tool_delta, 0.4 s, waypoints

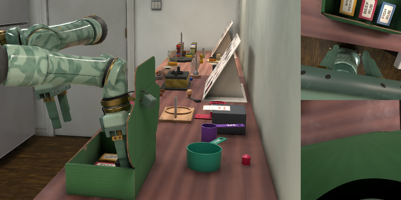R -51 369 934, 20 98 -5, -17 -2 -98, 66. L -231 311 1054, 21 98 -5, -21 0 -98, 56. Base. Camera 438, 0 24 97, 100 0 0

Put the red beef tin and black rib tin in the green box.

R490499544500501499515 L500500500 B500500500
